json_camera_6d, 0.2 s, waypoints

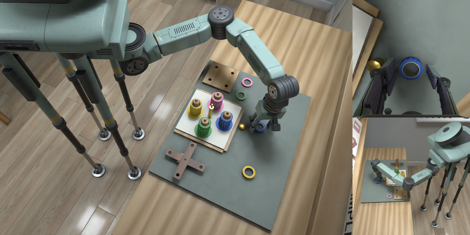R 324 30 1029, 0 48 88, 100 -5 3, 58. Base. Camera 1819, 0 -48 -88
{"arm": {"position": [0.324, 0.030, 1.029], "rotation": [-0.062, -0.877, 0.476, 0.998, -0.054, 0.031], "gripper": 0.058}, "base": [0.000, 0.000, 0.000]}

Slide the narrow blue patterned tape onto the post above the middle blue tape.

{"arm": {"position": [0.324, 0.032, 1.032], "rotation": [-0.062, -0.877, 0.476, 0.998, -0.054, 0.031], "gripper": 0.058}, "base": [0.000, 0.000, 0.000]}
